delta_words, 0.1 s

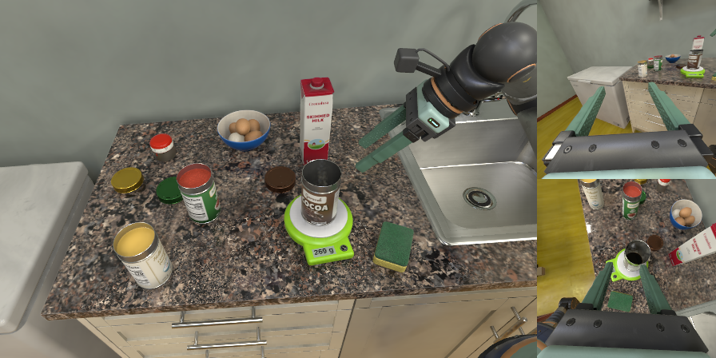R 140 388 425, -58 80 16, 26 0 96, 49. L -50 410 -236, -53 7 84, 85 7 53, 80. Camera 648, -4 72 69, 100 6 0

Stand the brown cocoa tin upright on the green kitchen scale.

R right 1 up 3 tipaway 0 L right 0
